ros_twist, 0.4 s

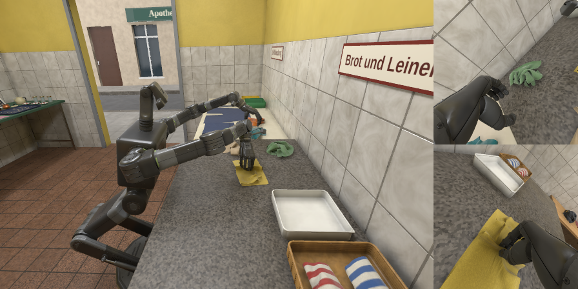R 568 7 25, 0 0 -100, 4 -100 0, 1, tips 15 36 125, 22 51 126, 5 53 126, -12 47 122, -28 49 109. L 647 365 141, 16 -6 -99, -93 33 -17, 46, tips 15 -16 124, 21 -77 125, 4 -77 125, -12 -78 122, -28 -79 109. Base. Camera 381 -968 604, 1 91 -41, 100 -3 -3

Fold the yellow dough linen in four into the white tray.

right_twist: {linear: {x: -0.001, y: 0.000, z: 0.076}, angular: {x: 0.00, y: 0.00, z: 0.00}}
right_gripper: {position: 0.000}
right_thumb: {thumb_x: 0.000, thumb_y: 0.000, thumb_z: 0.000}
right_index: {index_x: 0.000, index_y: 0.000, index_z: 0.000}
right_middle: {middle_x: 0.000, middle_y: 0.000, middle_z: 0.000}
right_ring: {ring_x: 0.000, ring_y: 0.000, ring_z: 0.000}
right_little: {little_x: 0.000, little_y: 0.000, little_z: 0.000}
left_twist: {linear: {x: -0.001, y: 0.000, z: 0.001}, angular: {x: 0.00, y: 0.00, z: 0.00}}
left_gripper: {position: 0.046}
left_thumb: {thumb_x: 0.000, thumb_y: 0.000, thumb_z: 0.000}
left_index: {index_x: 0.000, index_y: 0.000, index_z: 0.000}
left_middle: {middle_x: 0.000, middle_y: 0.000, middle_z: 0.000}
left_ring: {ring_x: 0.000, ring_y: 0.000, ring_z: 0.000}
left_little: {little_x: 0.000, little_y: 0.000, little_z: 0.000}
cmd_vel: {linear: {x: 0.000, y: 0.000}, angular: {z: 0.000}}
